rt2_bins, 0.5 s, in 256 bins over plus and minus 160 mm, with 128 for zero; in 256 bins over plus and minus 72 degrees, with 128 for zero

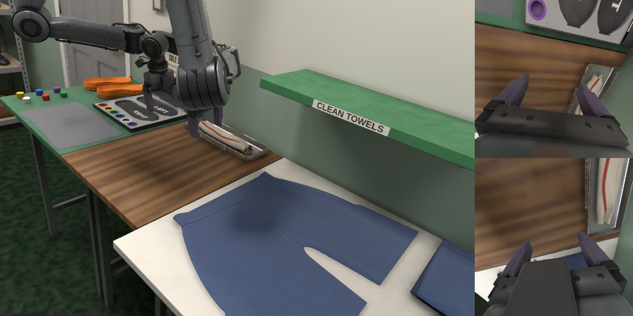R 323 -108 961, 14 0 -99, 99 0 14, 94. L 325 130 962, 14 0 -99, 99 0 14, 94. Base. Camera -375 -827 1426, 67 55 -49, 68 -72 12

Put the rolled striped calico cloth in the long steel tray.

1 128 128 128 128 128 128 0 128 128 128 128 128 128 1 128 128 128
